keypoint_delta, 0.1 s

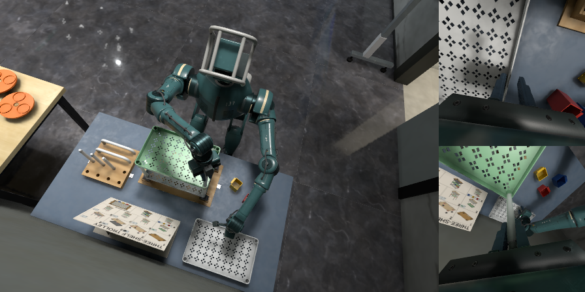R 38 866 256, 13 96 -24, 89 -1 46, 16. L 179 1241 90, -1 100 0, 31 0 95, 26. Base. Camera 1949, 9 91 41, 99 -10 0

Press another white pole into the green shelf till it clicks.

R500506500514500507486500493
